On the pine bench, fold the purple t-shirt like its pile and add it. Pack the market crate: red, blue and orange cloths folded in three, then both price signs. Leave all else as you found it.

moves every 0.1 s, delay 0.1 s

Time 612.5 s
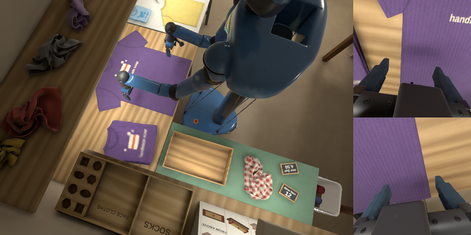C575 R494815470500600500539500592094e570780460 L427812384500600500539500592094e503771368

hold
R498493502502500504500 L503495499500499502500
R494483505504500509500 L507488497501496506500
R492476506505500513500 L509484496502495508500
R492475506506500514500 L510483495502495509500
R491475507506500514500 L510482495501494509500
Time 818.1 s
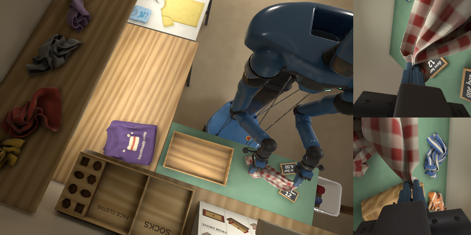C575 R613796252485582445479443421008e601794347 L676796233484567428515574566003e703793344

L506499499
L506500498
L505500498
L505500498
L506500498
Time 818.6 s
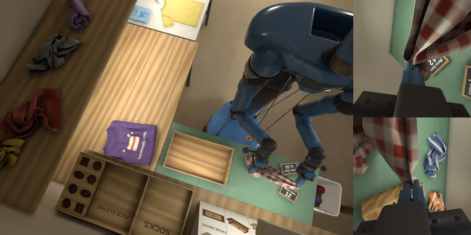C575 R613796252485582445479443421008e601794347 L679796232484567428515574566003e702793344

L505499499
hold
hold
L500500500
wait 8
L501500500
L503500499
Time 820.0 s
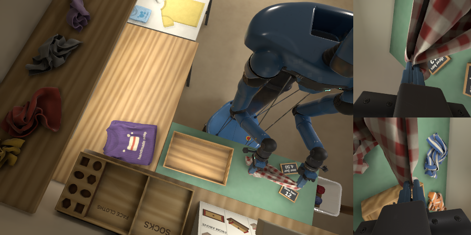C575 R613796252485582445479443421008e601794347 L680796232484567428515574566003e702793344

L504500499
L504499499
L505499499
L505500498
L504500498
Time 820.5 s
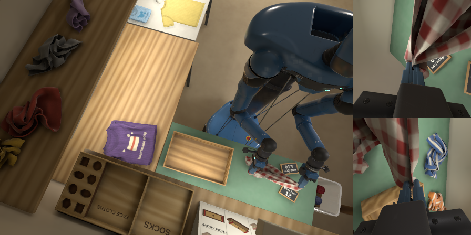C575 R613796252485582445479443421008e601794347 L682796231484567428515574566003e701793344

L504500499
L505500499
L505499499
L505499499
L505500499
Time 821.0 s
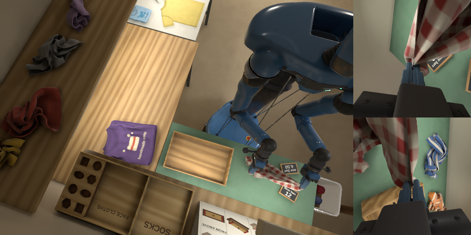C575 R613796252485582445479443421008e601794347 L684796231483567428515574566003e700794343

L505500498
L505500498
L505500498
L505499498
L505499499
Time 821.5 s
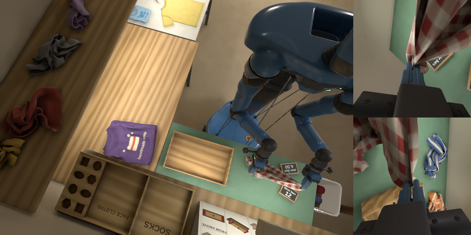C575 R613796252485582444479443421003e601794347 L687796230483567428515574566003e699794342

L502500500
hold
hold
hold
hold
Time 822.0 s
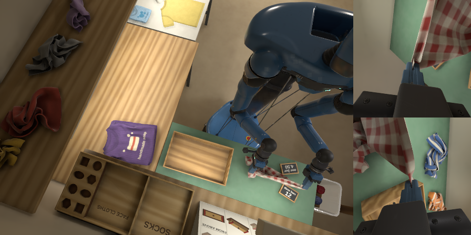C575 R613796252485582445479443421003e601794347 L687796230484567428515574566003e699794342

hold
hold
hold
hold
hold
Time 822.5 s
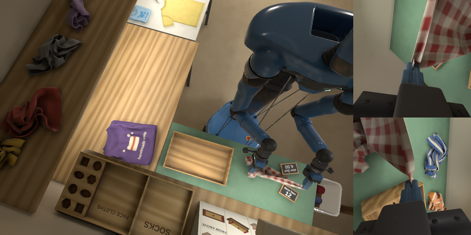C575 R613796252485582445479443421003e601794347 L687796230484567428515574566003e699794342

hold
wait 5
R499498500499500500500 L500498499499500500490
R496489498495501501500 L496489496499502501500
R492480495491502503500 L491480493499503501500
R490477493489502504500 L489476491498504500500
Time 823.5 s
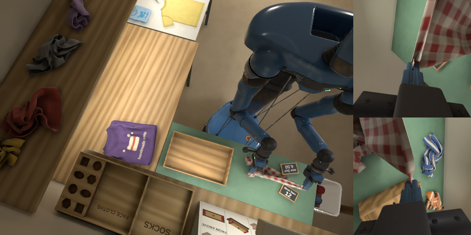C575 R611792251483577439479437426003e601794348 L686791228481566427516575564002e699794338

R489477492489502503500 L489477490498504500500
R490476491489502503500 L490477489498504501500
R491476491489502503500 L491477489498504501500
R491477490492502503500 L491477488498502501500
R491477489496501502500 L491476488498500501500
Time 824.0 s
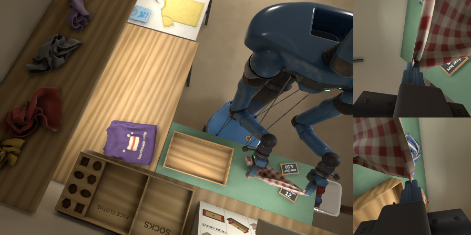C575 R606779246476563426480423440003e601794347 L680779222476563426519578560002e698795324

R491477488497500501500 L491477487497500501500
R491478487497500501500 L491478486497500501500
R490478486497500501500 L491478486497500501500
R490478486498500501500 L491477486497500500500
R491478485498500501500 L491478485497500500500
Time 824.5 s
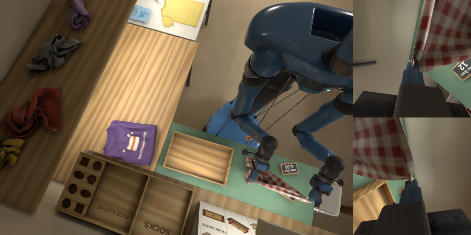C575 R601766239475559423482420443003e603791335 L675766214475559423518581556002e696793310

R492479484497500501500 L492480486498500501500
R494487490 L496487491499500501500
R498495497
L500499501499500500500
hold
